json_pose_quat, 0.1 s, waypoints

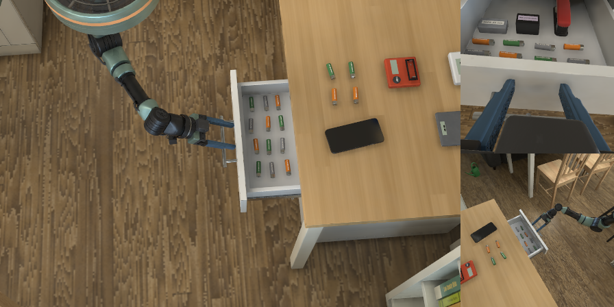R 367 -330 76, 83 -1 -56, -1 -100 0, 58. Camera 346 -1038 1818, 1 35 -94, 100 -7 -2
{"arm": {"position": [0.367, -0.330, 0.076], "rotation": [0.003, 0.884, -0.005, 0.468], "gripper": 0.058}}

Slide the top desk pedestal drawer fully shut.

{"arm": {"position": [0.443, -0.328, 0.076], "rotation": [0.003, 0.873, -0.006, 0.487], "gripper": 0.059}}
